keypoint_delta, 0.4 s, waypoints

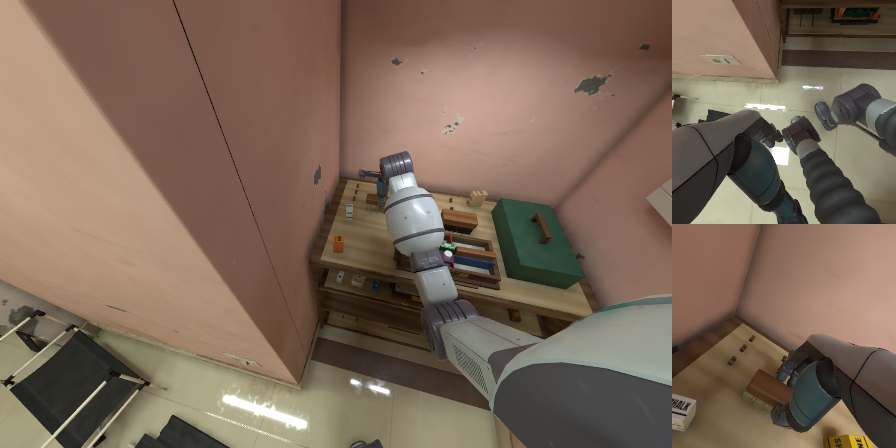R 182 638 706, -1 100 0, 24 0 97, 38, tips 21 28 153, 34 86 155, 9 87 155. L -126 803 -151, 32 63 -71, 25 -78 -58, 119, tips 21 14 152, 30 -130 154, 6 -130 154. Base. Camera 1477, 0 75 66, 100 0 0

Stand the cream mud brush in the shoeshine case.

R500500499502500506499500496t500502500i500497500m500500499 L500500500m500500500 B500500500
